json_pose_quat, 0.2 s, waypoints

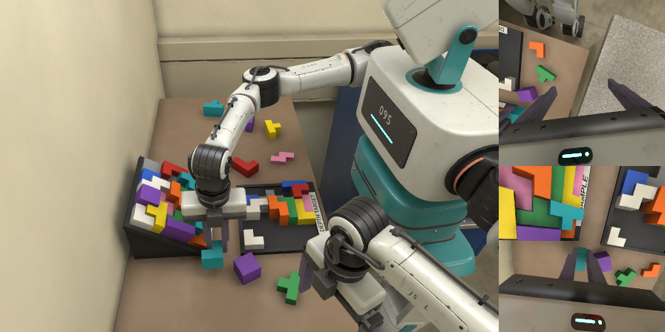R 506 50 71, 1 0 -100, -100 7 -1, 22. L 329 282 138, 0 0 -100, -34 94 0, 128. Base. Camera 526 560 778, -13 -73 -67, -99 17 1
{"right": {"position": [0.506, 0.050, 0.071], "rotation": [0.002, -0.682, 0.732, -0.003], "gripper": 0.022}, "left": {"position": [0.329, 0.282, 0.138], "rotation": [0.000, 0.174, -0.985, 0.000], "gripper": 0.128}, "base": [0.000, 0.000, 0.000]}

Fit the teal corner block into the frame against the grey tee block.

{"right": {"position": [0.490, 0.017, 0.102], "rotation": [-0.001, -0.749, 0.663, 0.001], "gripper": 0.012}}
